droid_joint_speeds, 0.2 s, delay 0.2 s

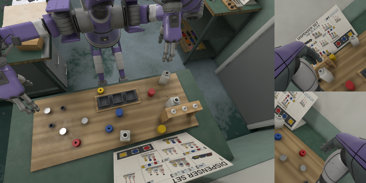R joints 135 73 -65 107 90 -91 25, 487 -318 280, 0 0 -100, 98 18 0, 96, tips 15 -12 123, 23 106 124, 6 106 125, -10 40 66. L joints 156 61 -71 115 96 -103 50, 429 223 351, 1 2 -100, -100 9 -1, 85, tips 15 5 124, 24 -94 126, 6 -98 125, -10 -40 66. Torso joints 343. Base. Camera 771 -14 766, -39 17 -90, 26 96 7

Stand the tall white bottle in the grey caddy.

[0.00, 0.00, 0.00, 0.00, 0.00, 0.00, 0.00, 0.00, 0.000, 0.000, 0.000, 0.000, 0.000, 0.000, 0.000, 0.000, 0.000, 0.000, 0.000, 0.000, -0.49, 0.19, 0.05, -0.21, 0.11, 0.55, -1.52, 0.32, 0.000, 0.009, 0.001, 0.000, 0.005, -0.001, 0.000, -0.007, 0.000, 0.000, 0.000, 0.000, 0.000, 0.000, 0.000, 0.00]
